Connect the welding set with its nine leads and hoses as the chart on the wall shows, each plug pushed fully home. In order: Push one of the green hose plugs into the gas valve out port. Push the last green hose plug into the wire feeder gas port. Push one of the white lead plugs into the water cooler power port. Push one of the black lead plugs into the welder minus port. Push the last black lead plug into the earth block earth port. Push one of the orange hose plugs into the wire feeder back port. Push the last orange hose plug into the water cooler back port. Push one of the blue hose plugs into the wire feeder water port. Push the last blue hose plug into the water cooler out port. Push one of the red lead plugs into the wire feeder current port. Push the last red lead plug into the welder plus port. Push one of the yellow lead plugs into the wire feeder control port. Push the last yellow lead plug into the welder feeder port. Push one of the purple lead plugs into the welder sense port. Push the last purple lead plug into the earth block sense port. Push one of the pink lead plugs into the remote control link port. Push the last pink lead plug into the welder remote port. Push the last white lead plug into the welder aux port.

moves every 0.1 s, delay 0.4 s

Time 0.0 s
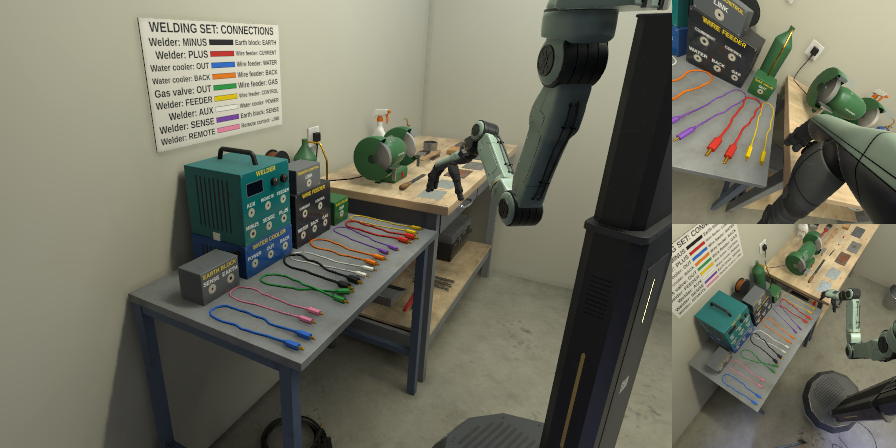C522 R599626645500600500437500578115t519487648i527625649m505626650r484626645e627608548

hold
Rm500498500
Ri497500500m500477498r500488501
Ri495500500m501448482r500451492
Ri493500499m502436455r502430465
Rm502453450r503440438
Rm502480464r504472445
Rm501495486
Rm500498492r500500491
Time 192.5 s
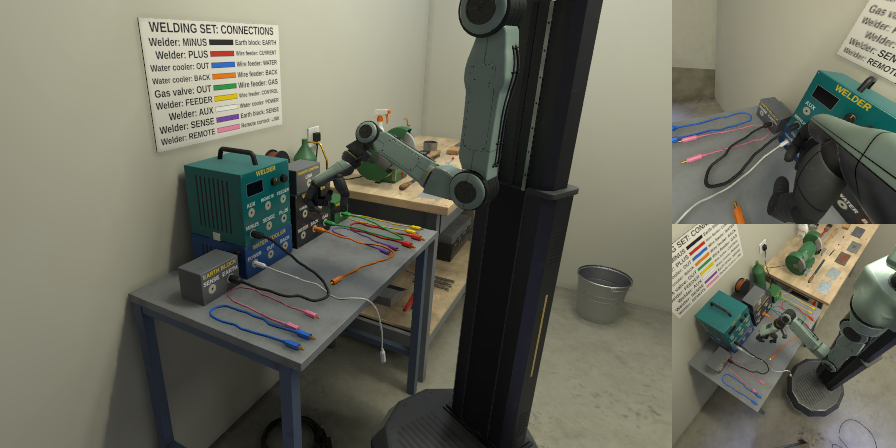C522 R491618561499598480400500502015t522533628i523580630m508553590r487549579e586586525

B500500536
B500500531
R500500501 B500500525
B500500520
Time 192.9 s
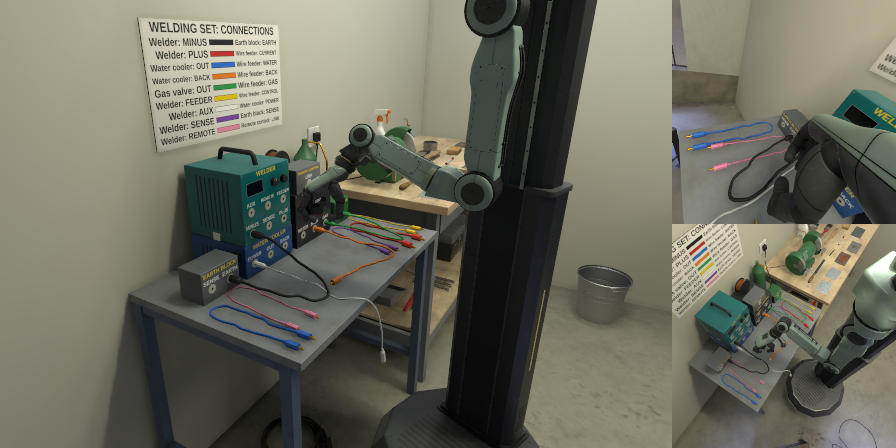C522 R489618546502598480401500488015t522533628i523580630m508553590r487549579e588586523

B500500515
B500500509
hold
hold
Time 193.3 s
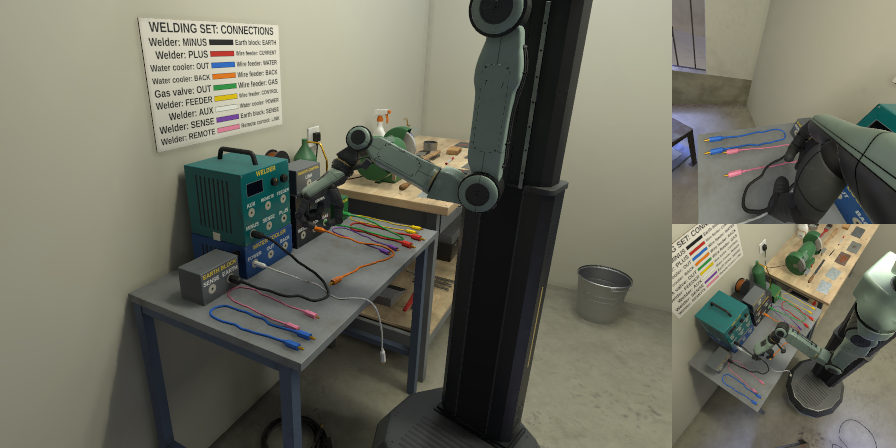C522 R488618537504598480402500480015t522533628i523580630m508553590r487549579e589586522

hold
R500502500
R500509500e500509500
R500517500e500518500
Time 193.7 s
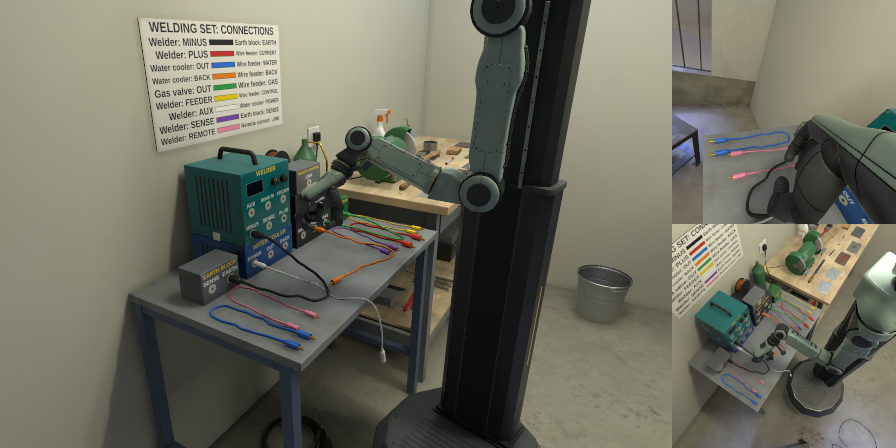C522 R488618535504598480402500479015t522533628i523580630m508553590r487549579e589586521

R500520500e500522500
R500517500e500519500
R500511500e500512500
hold
hold
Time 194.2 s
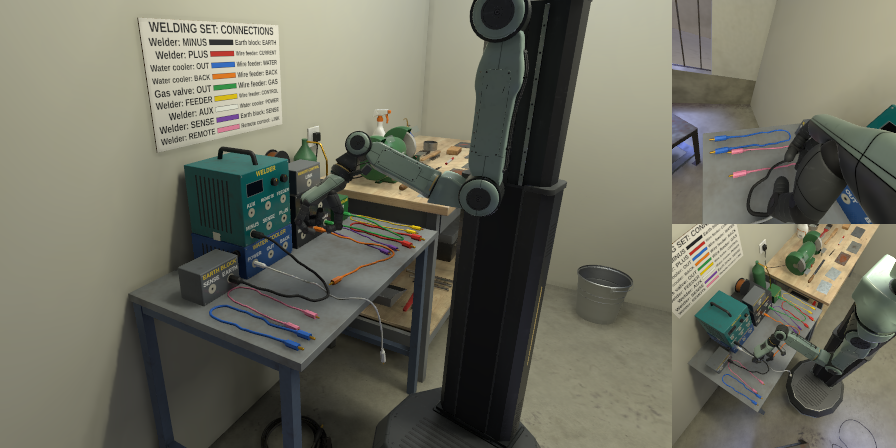C522 R488624535504598480402500479015t522533628i523580630m508553590r487549579e589592521

R500500499
hold
hold
R502501504499502500500t500498500i500501500
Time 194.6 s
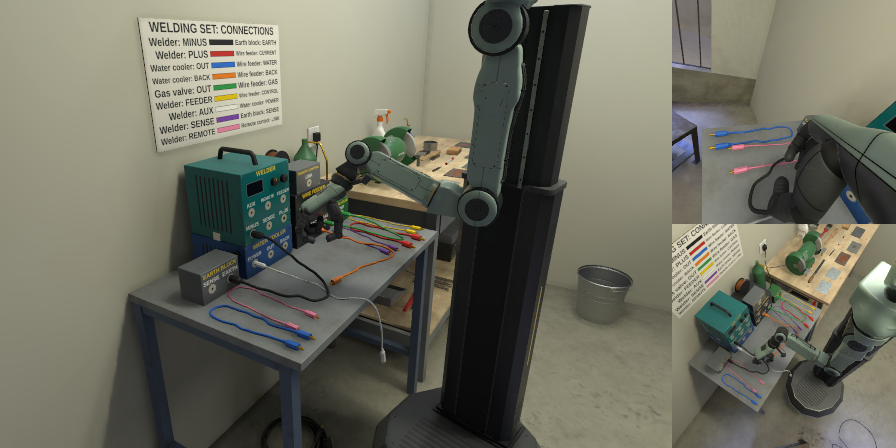C522 R488627535504598480402500479015t522533628i523580630m508553590r487549579e589595521

R505504510497506500500
R508508516494510499500
R510513522492514499500
R512520527490519500500
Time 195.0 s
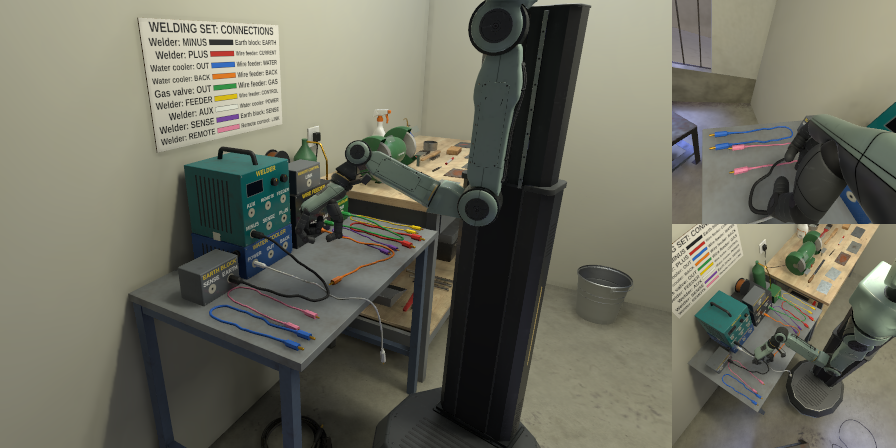C522 R488628535504598480402500479015t522533628i523580630m508553590r487549579e589595521

R514527531489522500500
R515532531488523501500
R513535529489522501500
R511537523491519501500
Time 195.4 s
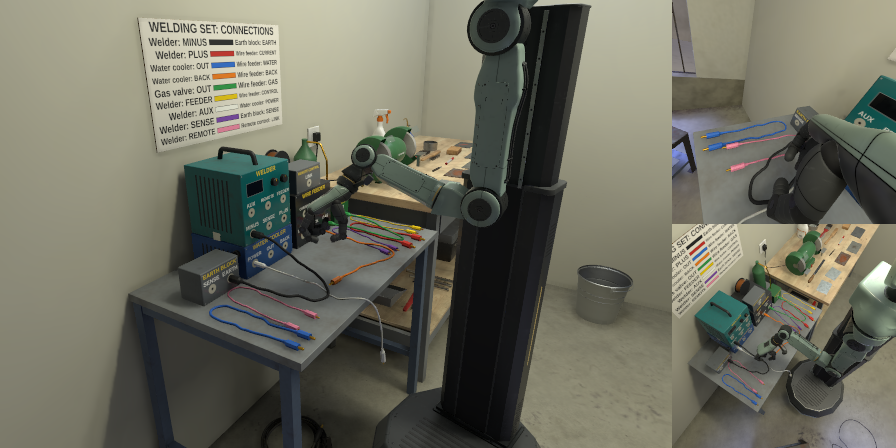C522 R492632542500595469400499497017t522531628i523581630m508553590r487549579e593595518

R508538518493515502500
R505534512496510501500
R503528507499506500500
R502520503
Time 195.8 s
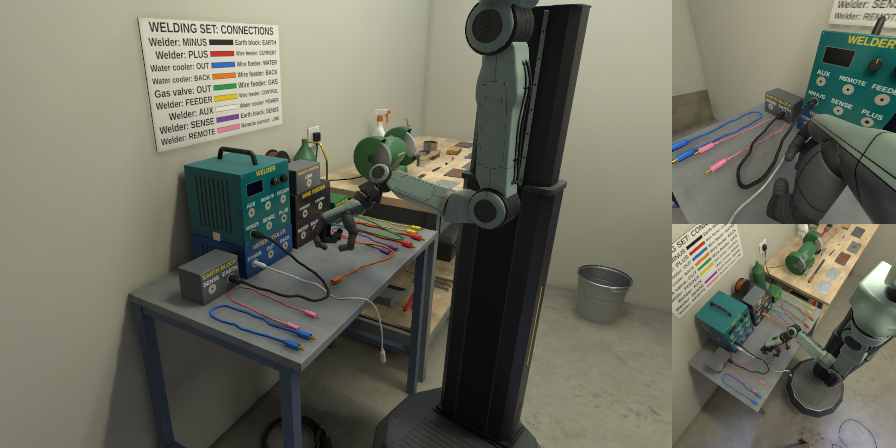C522 R498646555486588455405500530017t522531628i523581630m508553590r487549579e596595513

R501513500
R500506500500500500500
hold
hold
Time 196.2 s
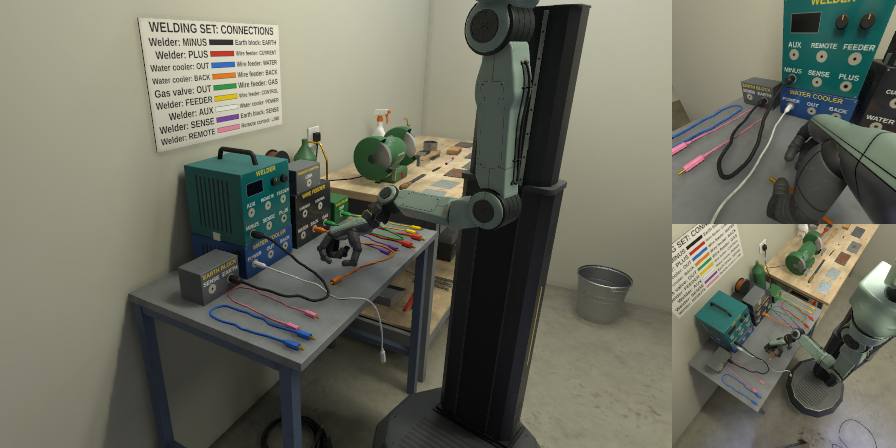C522 R499660559478585452409501542017t522531628i523581630m508553590r487549579e595595513

hold
hold
R500504500501502500500t500501500
R500509501500503500500
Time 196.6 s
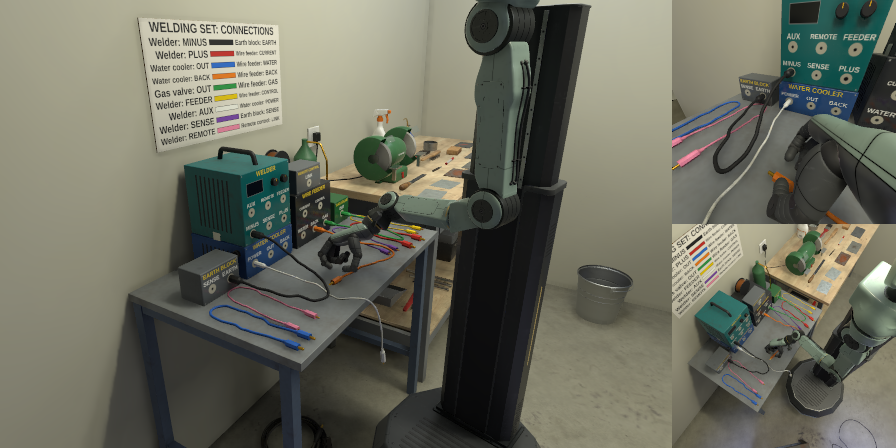C522 R500662559478585452409500542017t522531628i523581630m508553590r487549579e595595514

R501514501500504500500
R500517502500504500500
R500517501500503500500
R500514501
R501509500
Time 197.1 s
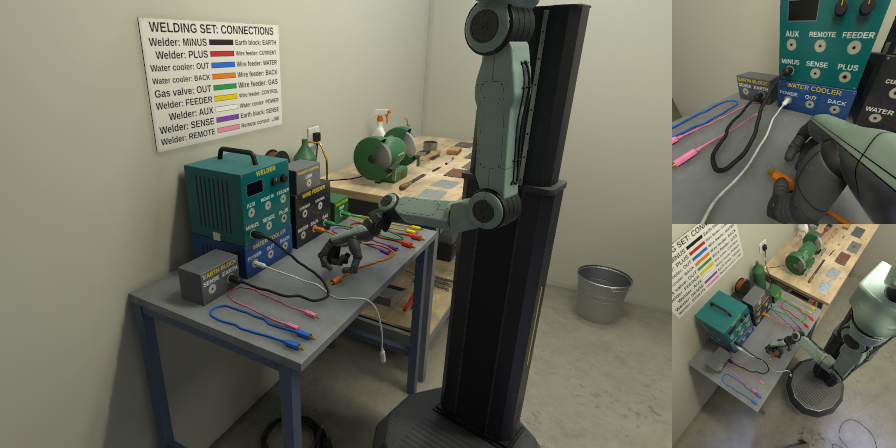C522 R499665559476585452411500545016t522532628i523581630m508553590r487549579e595595513

R501506500
hold
hold
Rr500500501
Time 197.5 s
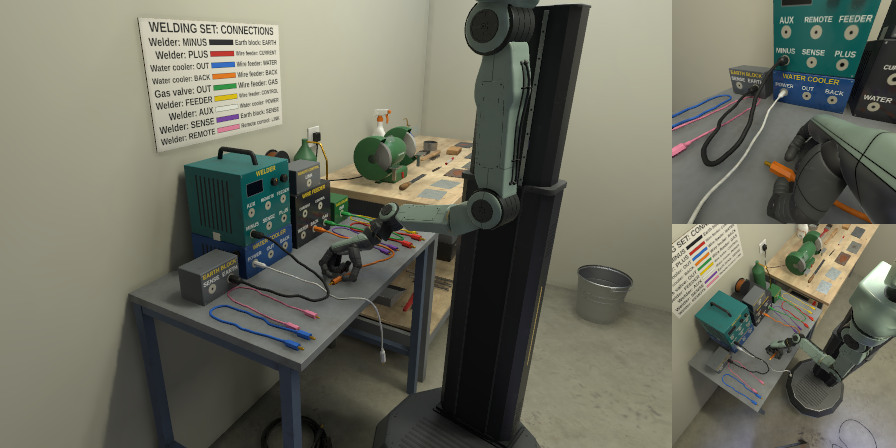C522 R500671560475585453412500548016t522532628i523581630m508553590r487549579e594595514

hold
hold
hold
Rt499503500i500496500
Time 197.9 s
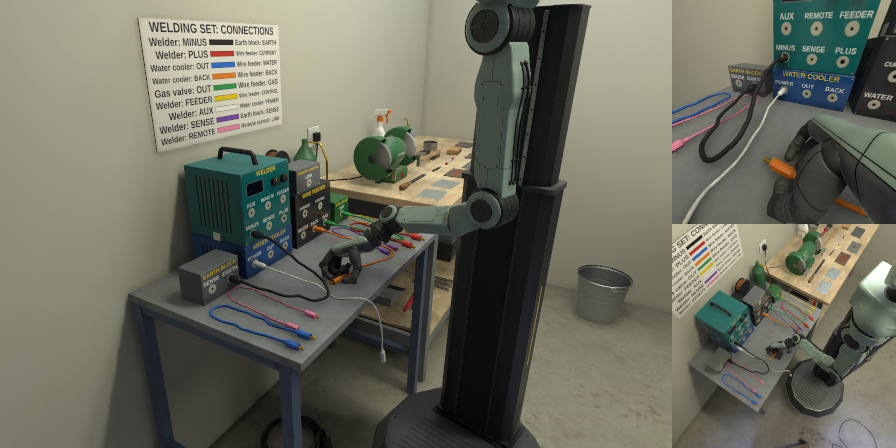C522 R500672560475585454412500548016t522532628i523581630m508553590r487549579e594595514

Rt500504500
Ri501496500
Rt500503500i501495500
hold
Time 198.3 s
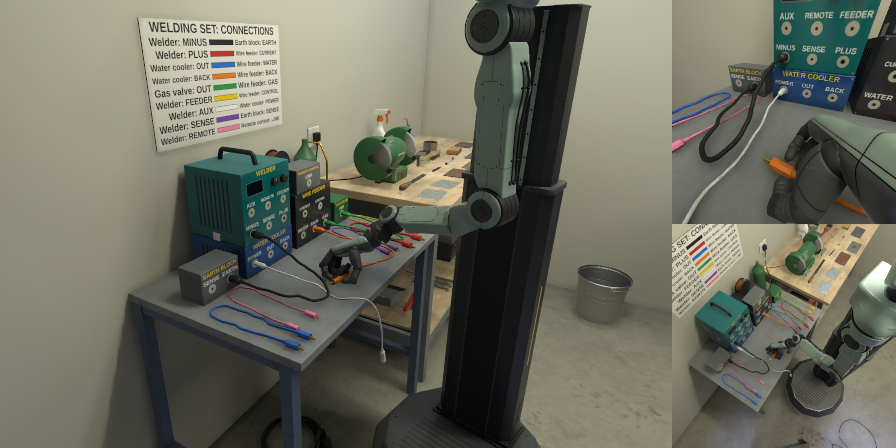C522 R500672560475585454412500548016t522532628i523581630m508553590r487549580e594595514

Rt500502500i500496500
Rt500502500i500496500
Rt499500500i500495500
Rt500504498i501495498m500500499r500500499
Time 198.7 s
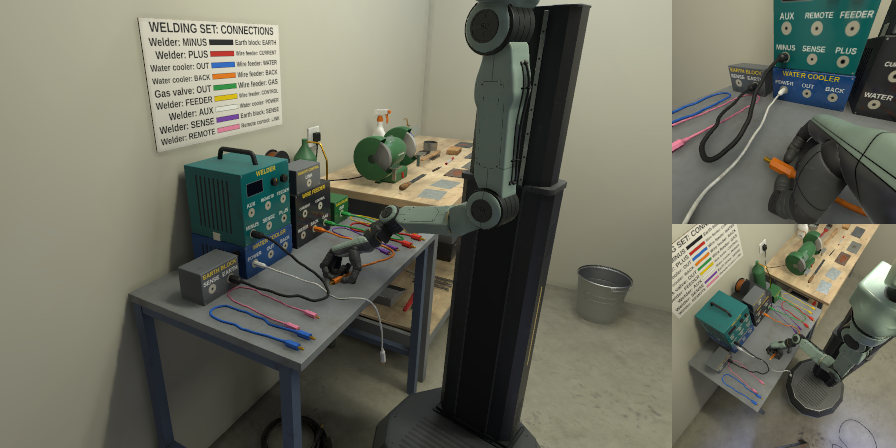C522 R500672560475585454412500548009t523536628i524575630m508553590r487549580e594595514

Rt501514493i503486492m500500496r500500497
Rt502522489i504480488r500500496
Rt503522489i504480488m500500496
R500497500t503523489i504480488m500500496r500500497
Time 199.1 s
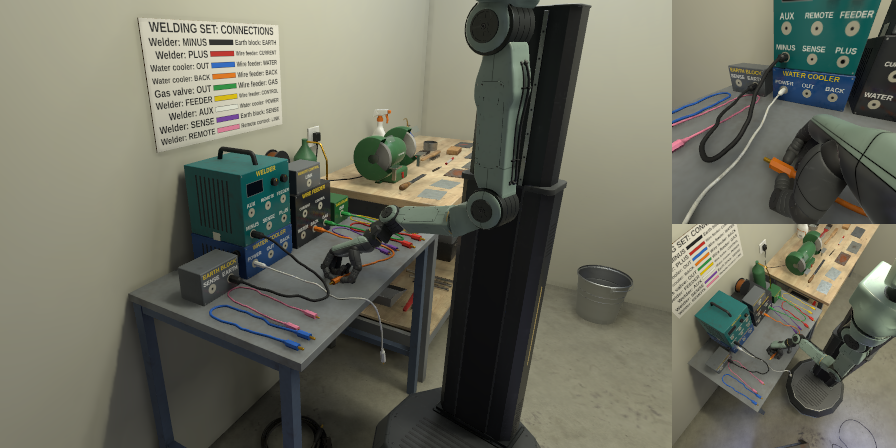C522 R500672560475585454412500548006t522537629i524572631m508553590r487549580e594595514

R500492500t503518492i503483490m500500496r500500497
R500486500t503516494i503485493m500500496r500500497
R499480500t502511496i502489495m500500496r500501497
R499480500t502510496i501490495r500501497
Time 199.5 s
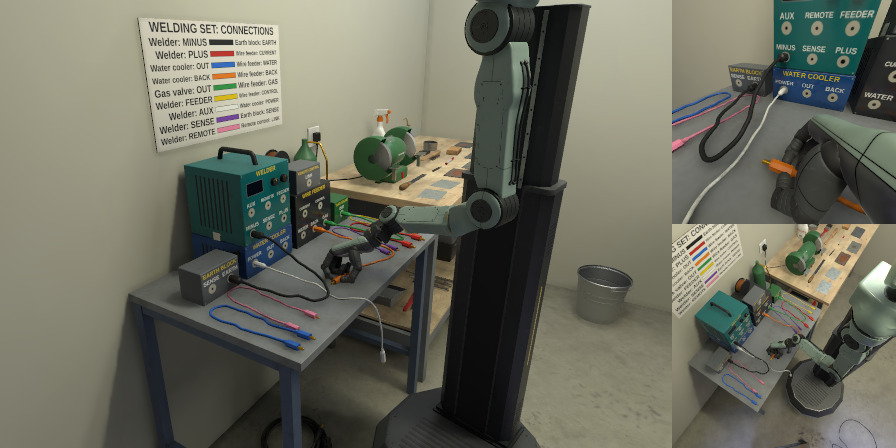C522 R500672560475585454412500548003t522540627i525570630m508553585r487549576e594595514

R500485500t503512495i500488493m500500497r500501497
R500492500t503514494i502486492m500500497r500501497
Rt503511496i502489495m500501497r500501497
hold
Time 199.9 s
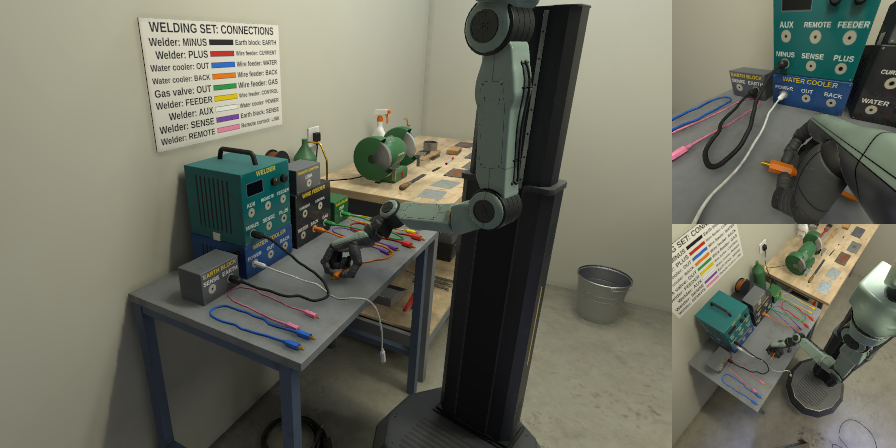C522 R500665560475585454412500548003t521540628i526570631m508553580r486549572e596594512

Rr500501498
Ri502489494
R498497502500503500500
R496493506500506500500
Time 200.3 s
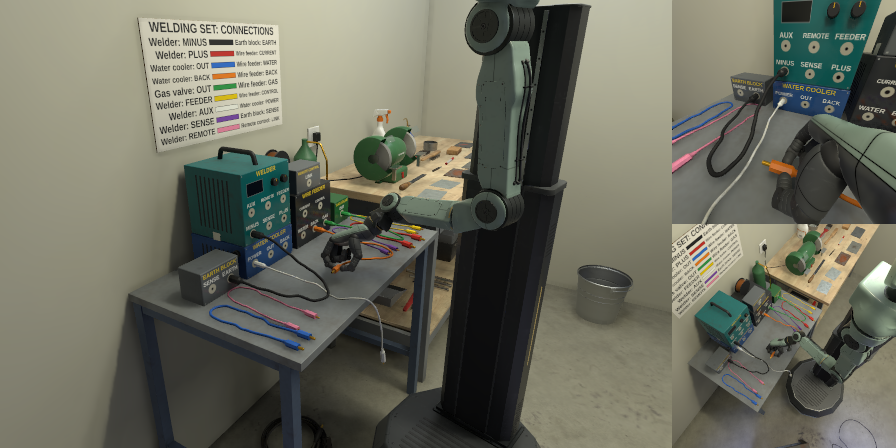C522 R500662560475585454412500548003t521539628i524570631m508554576r486551568e596594512

R492487512501511500500
R487481518501516500500
R485479521500519500500t503512495i503488493
R485480521500521499500t503515493i503485491
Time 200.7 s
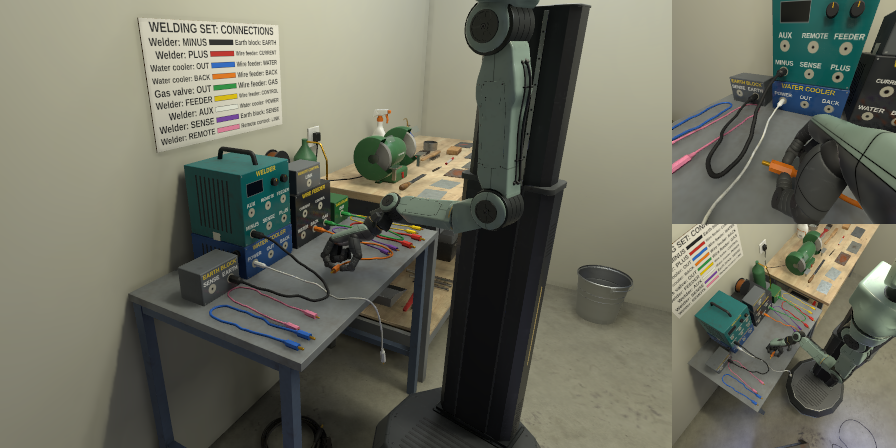C522 R499661561473585454414500551004t521539628i524570631m508554576r486552567e597594511

R486483520501521499500t503518492i503483490
R487488518501520500500t504520490i504481488
R489493515501519500500t504522489i504479487
R490497513501519499500t505522488i503478486
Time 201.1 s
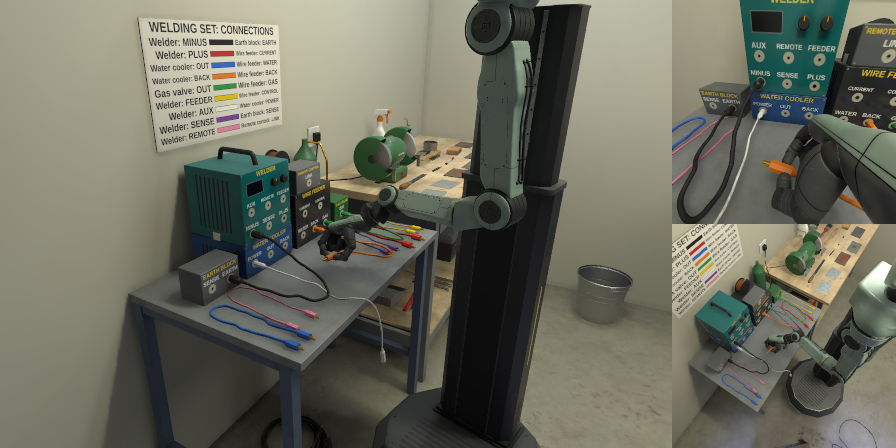C522 R493654569463585462429501571003t521539628i525570631m508554576r486552567e598594512

R491501512501518499500
R492505511501518500500
R493507510501518499500
R493508509500519499500
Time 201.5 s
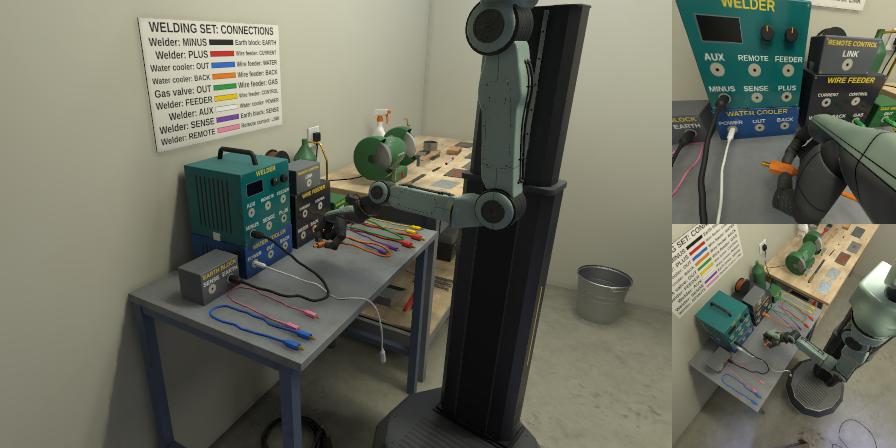C522 R488649577455586475454501589002t520540627i524570630m508554576r486552567e599594514

R492508510500520499500
R492509510500520499500
R491510511500522499500
R490511512500524499500
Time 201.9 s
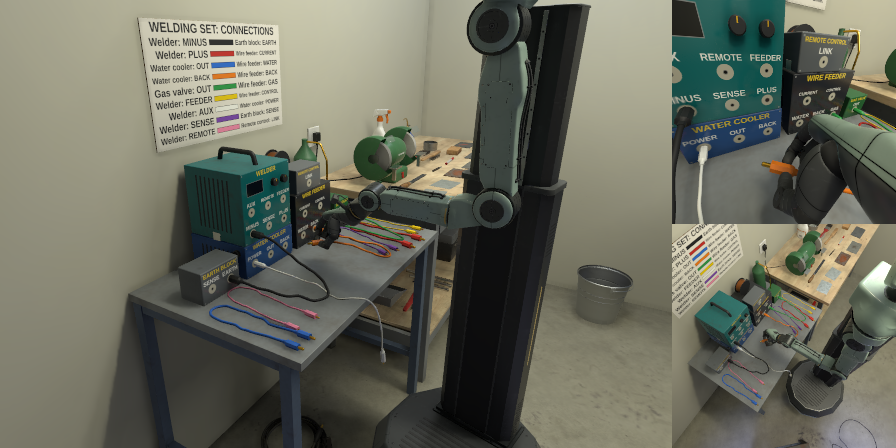C522 R484651583450586489480500598002t520541627i524570630m508554576r486552567e596595517

R486512514501524499500
R482514515500524499500
R480513515500521499500
R478512514500516498500
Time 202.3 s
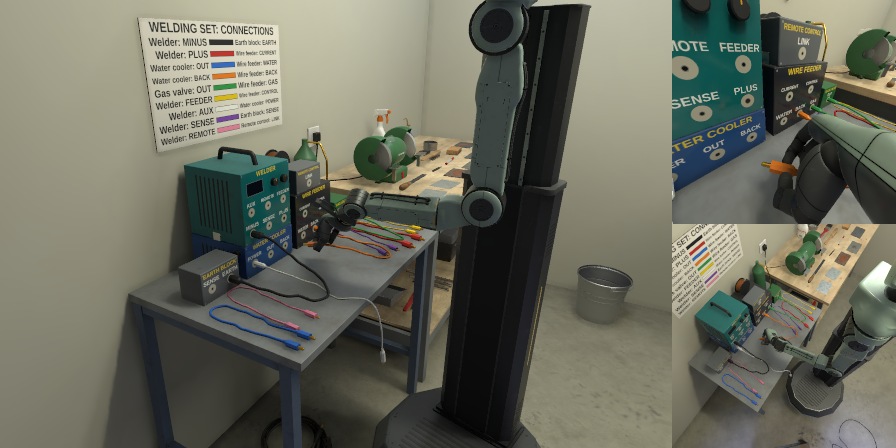C522 R481655589450586505512501599002t520541627i524570630m508554576r486552567e586595523

R480510512499512499500
R483507510499508499500
R489504507500504499500
R493501504
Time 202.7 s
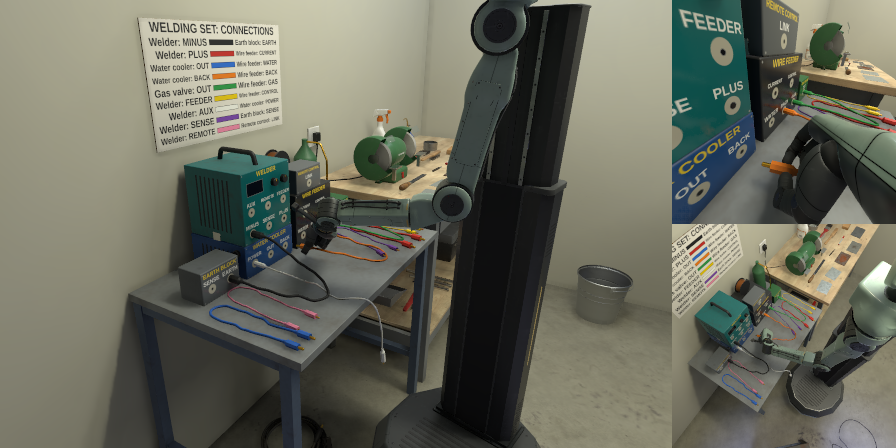C522 R473661596455587522544500590002t519541627i524570630m508554576r486552567e566592529

R497500502t506520490i504480487
Rt506517492i504483490m500501499r500501499
Rt505512495i502487493m500501498r500501498
Rt504509497i502490495r500501499
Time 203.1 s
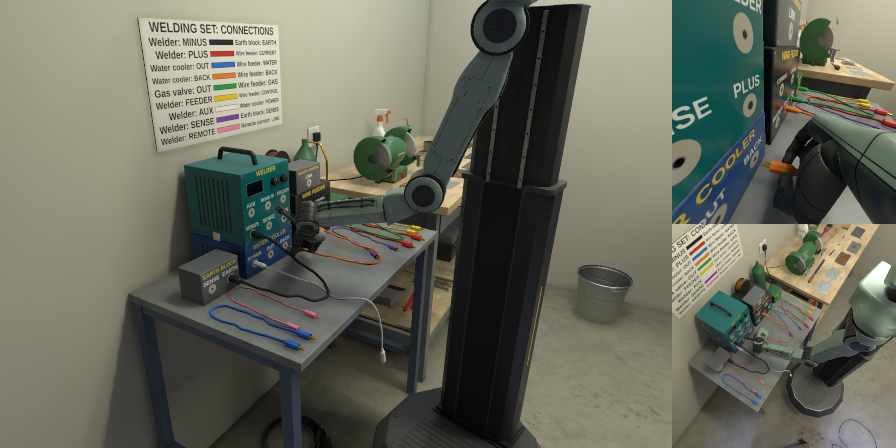C522 R467664600458587526553500585002t519541627i524570630m508554576r486552567e555589532

Rm500499500
Rr500500501
hold
hold
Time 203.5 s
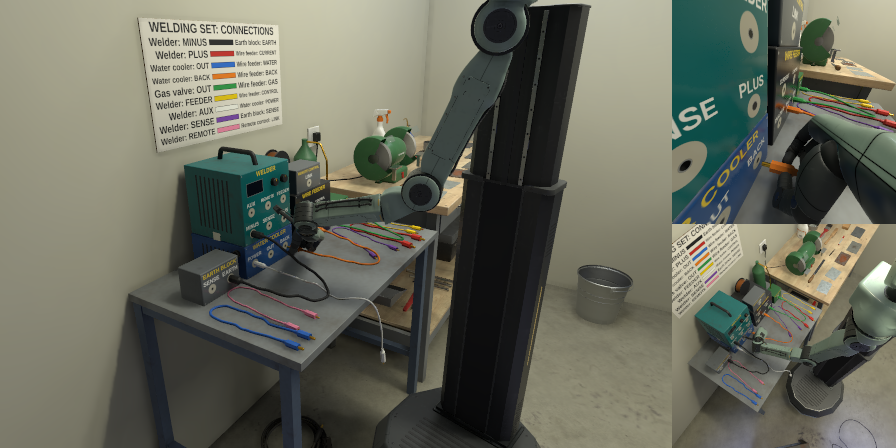C522 R466664601458587526552500585003t520540627i524570630m508555574r486552566e555589533

hold
hold
hold
hold
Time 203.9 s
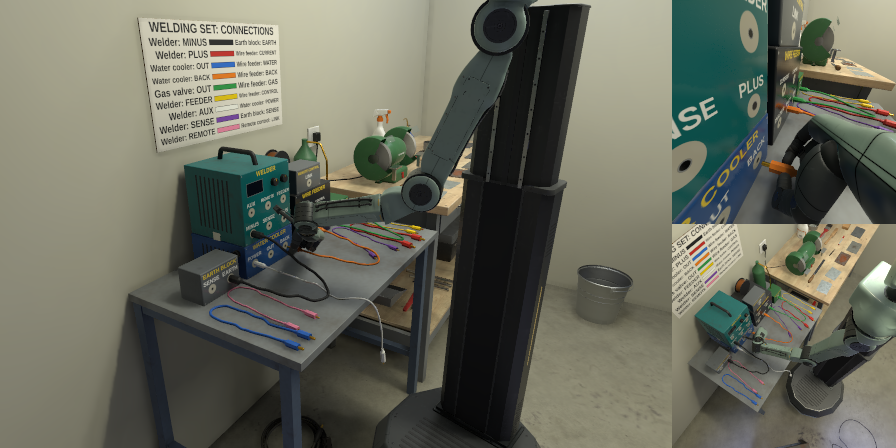C522 R466664601458587526552500585004t521539628i524570631m508554575r486553566e555589533

hold
R499499500499503500500
R497499501499504499500
R496499502500503499500t504512495i502489494m500500501r500499501
R497500502500502499500t504511495i502490494
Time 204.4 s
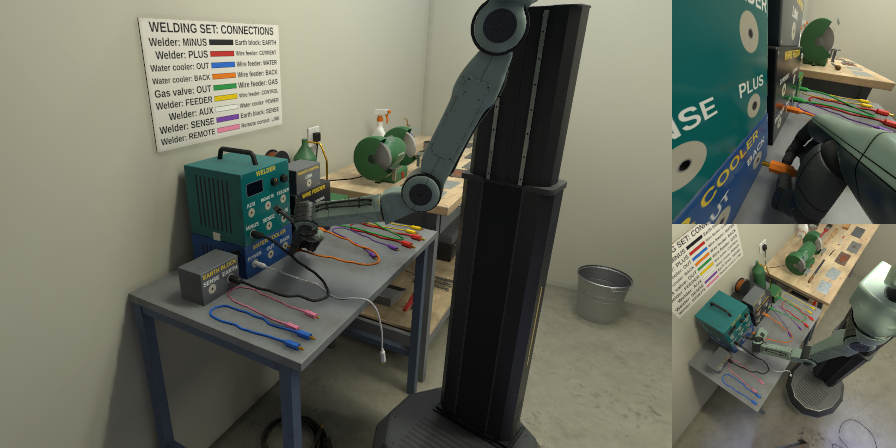C522 R466664601458587526552500585004t521539628i524570631m508554575r486553566e555589533

R498500501
R499499500
hold
hold
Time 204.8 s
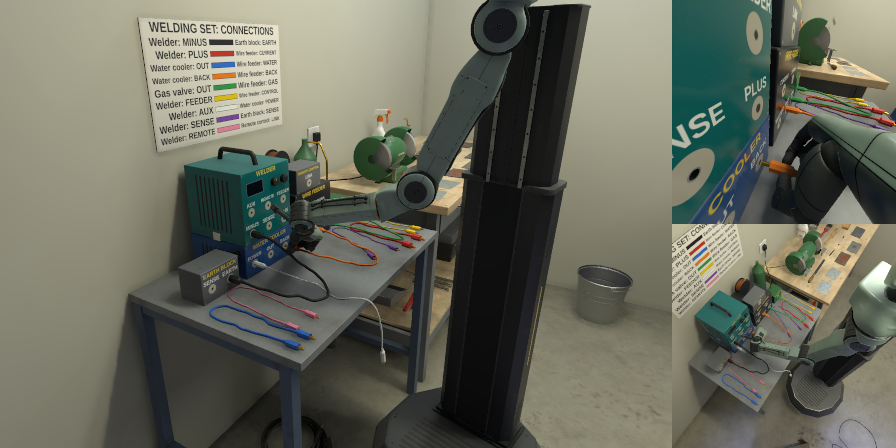C522 R465664602461588527556500583004t521539628i524570631m508554575r486552567e551588534

hold
hold
hold
hold
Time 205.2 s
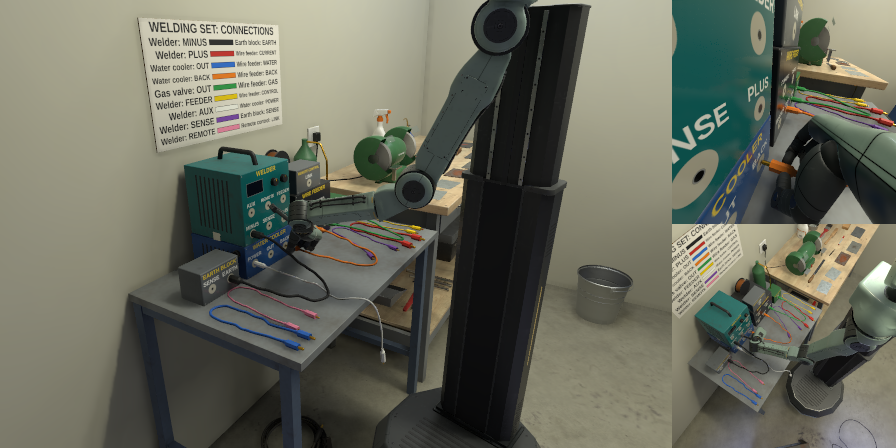C522 R465664602461588527557500582004t522539628i524570630m508554575r486552567e550587534

hold
hold
hold
hold
R500500500500499500500
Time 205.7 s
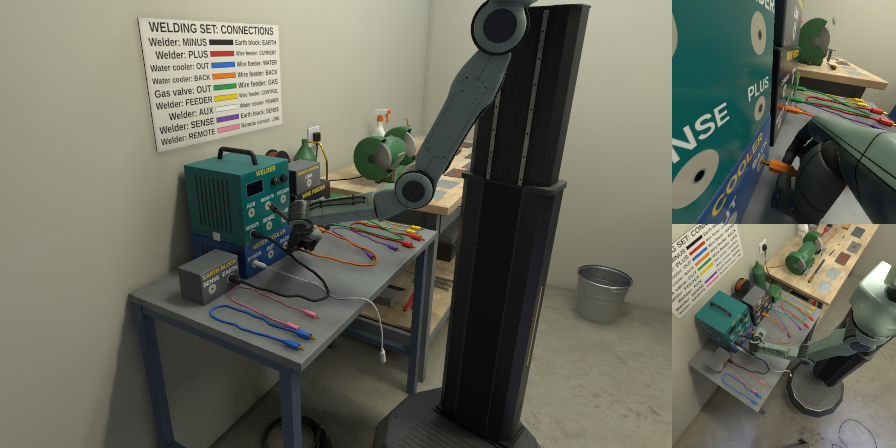C522 R465664602461588527557500583004t522539628i524570630m508554575r486552567e550587534

R500500500500498500500
R500500501500498500500
R499500502500498500500
R497500502t502511496
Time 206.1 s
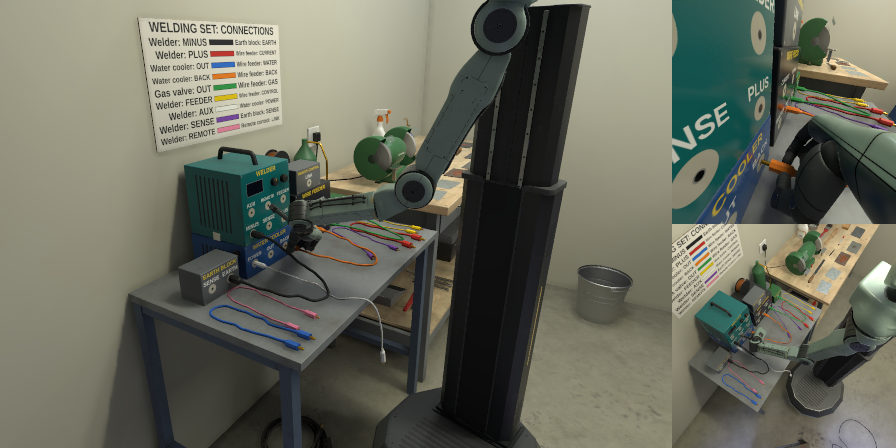C522 R465664602461588527556500583004t522539628i524570630m508554575r486552567e551587534

R497500502
R497499501t502513495i502487493
R498499501t503511496i502489495
Rt503513495i502487493
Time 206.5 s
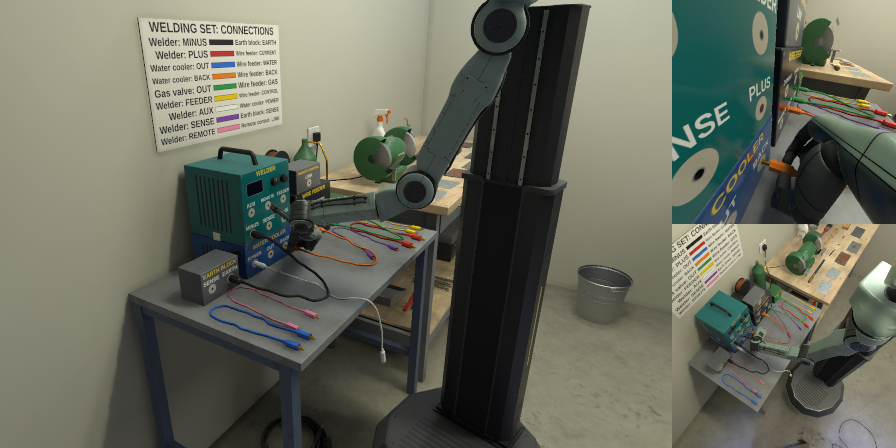C522 R464664602460588526554500584004t522539628i524570630m508554575r486552567e551588534

Rt504515493i503485491
Rt504518492i504483490
Rt504520490i504481488
Rt505522489i505479487
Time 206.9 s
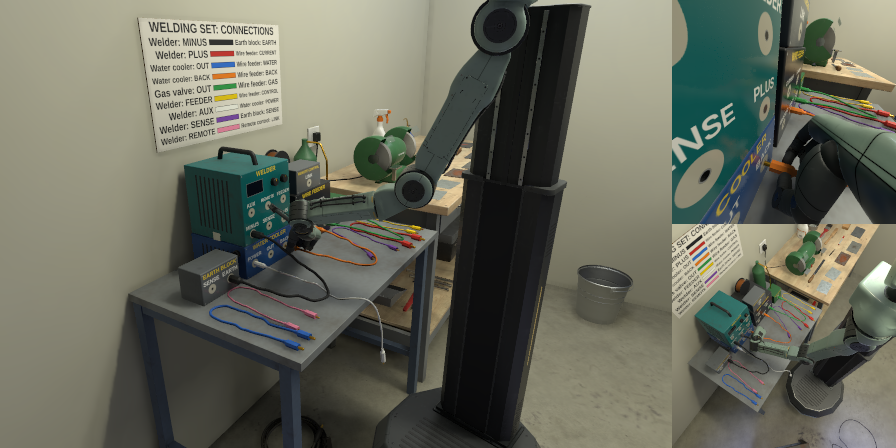C522 R464664603460588526554500584003t521540628i524570631m508554575r486552567e550587534

Rt505522489i505478486
hold
hold
hold
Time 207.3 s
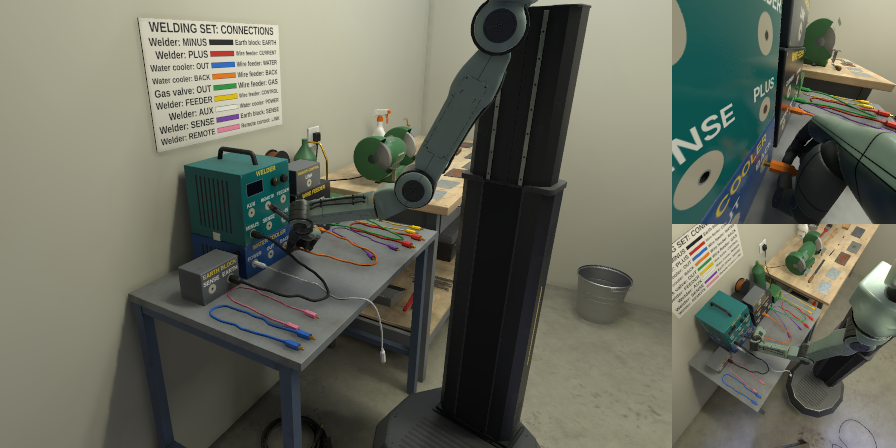C522 R464664603460588526554500584002t520540627i524570630m508554575r486552567e550587534

R498500500
R495500500
R492499502500499500500
R490498503
R488498503
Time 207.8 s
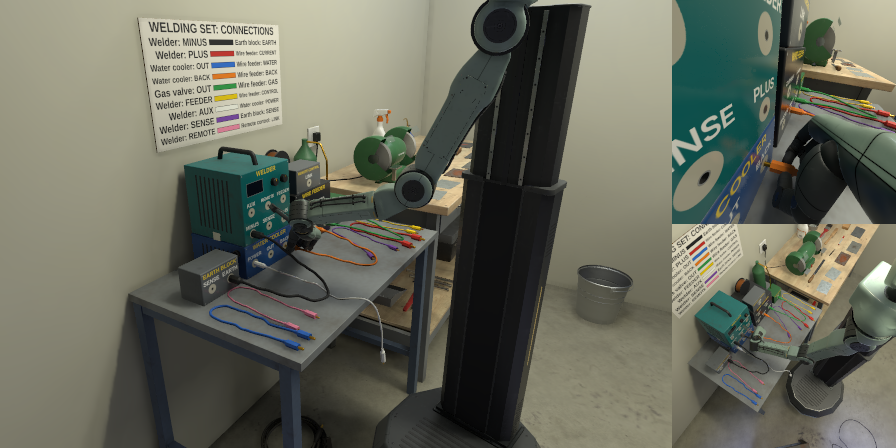C522 R464664603460588526554500584002t520541627i524570630m508554575r486552567e550587534

R487498502
R487497501
R486497501
R486498501
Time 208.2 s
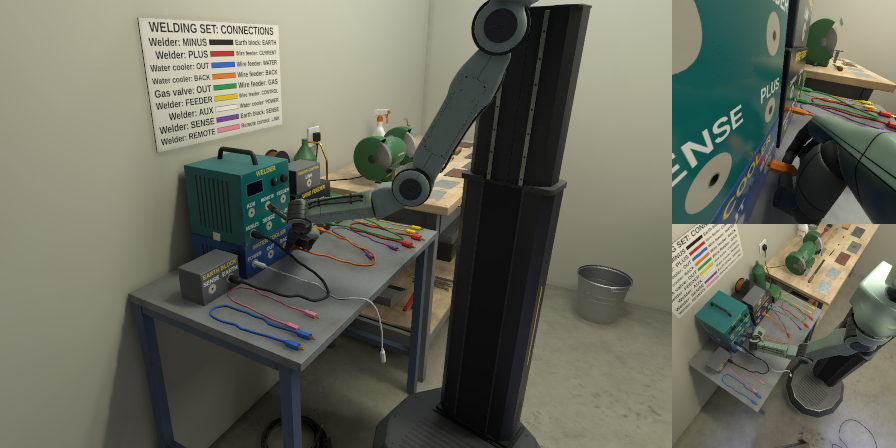C522 R462664603460588526554500584002t520541627i524570630m508554575r486552567e548586535

hold
R491499502
R492499503
R494499503
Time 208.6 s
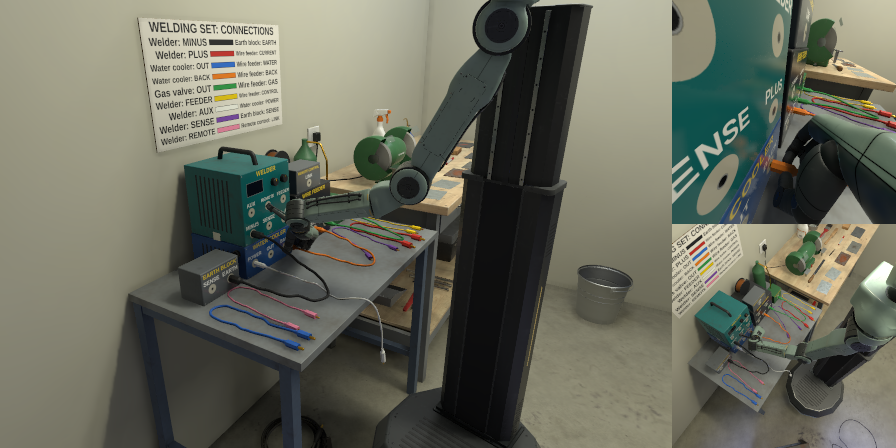C522 R461664604460588526554500584002t520541627i524571630m508554575r486552567e546585536

R496499502
R498499500
R499499501
hold
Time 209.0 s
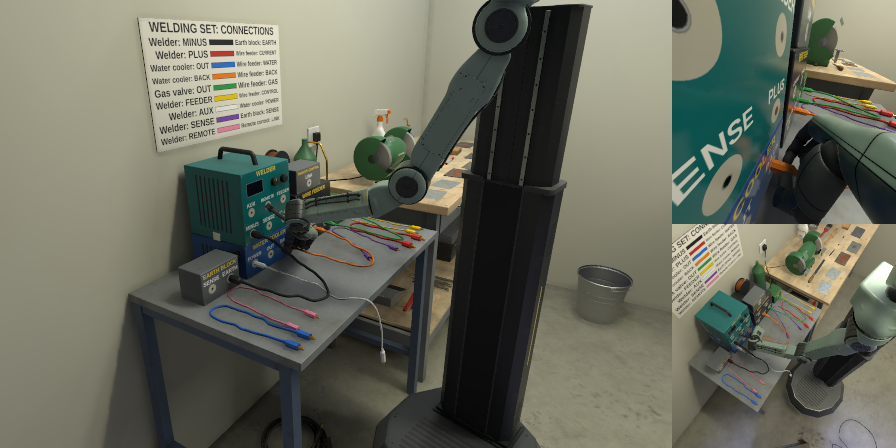C522 R461664604460588526554500584002t520541627i524570630m508554575r486552567e546585536

hold
hold
hold
R499499500
